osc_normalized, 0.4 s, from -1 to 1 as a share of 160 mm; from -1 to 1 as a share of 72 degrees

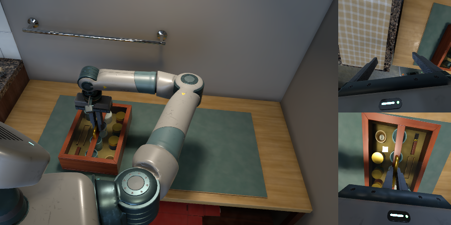R 554 -171 105, 1 0 -100, 35 94 0, 11. L 648 275 279, 0 0 -100, 0 -100 0, 128. Base. Camera -227 -185 1015, 64 -24 -73, -27 -96 8

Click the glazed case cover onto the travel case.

[-0.001, 0.005, 0.025, 0.000, 0.000, 0.000, 1.00, 0.000, 0.000, 0.000, 0.000, 0.000, 0.000, -1.00, 0.000, 0.000, 0.000]
